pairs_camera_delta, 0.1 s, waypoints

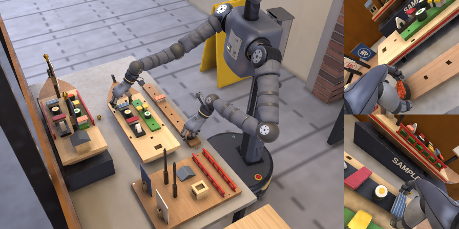R -263 -50 1724, 2 74 67, -87 34 -35, 66, tips 15 5 124, 24 86 125, 7 85 125, -10 43 56, -22 42 51. L 97 106 1650, 2 74 67, 87 -34 35, 58, tips 15 -10 125, 24 -84 126, 6 -84 125, -10 -40 66, -21 -39 59. Base. Camera 1205, -1 -74 -67

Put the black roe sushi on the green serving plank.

R: position x=+0 y=+0 z=+0 rotation rx=-0.1 ry=+0.3 rz=+0.3 grip=+1 thumb thumb_x=+0 thumb_y=+1 thumb_z=+0 index index_x=+0 index_y=+1 index_z=+0 middle middle_x=+0 middle_y=+1 middle_z=+0 ring ring_x=+0 ring_y=-2 ring_z=+2 little little_x=+0 little_y=-1 little_z=+3 | L: position x=+1 y=+0 z=-1 rotation rx=-0.3 ry=-0.2 rz=+0.1 grip=-1 thumb thumb_x=+0 thumb_y=-2 thumb_z=+0 index index_x=+0 index_y=+2 index_z=+0 middle middle_x=+0 middle_y=+2 middle_z=+0 ring ring_x=+0 ring_y=+0 ring_z=-1 little little_x=+0 little_y=+0 little_z=-1 | base forward=+0 left=+0 turn_left=+0.0
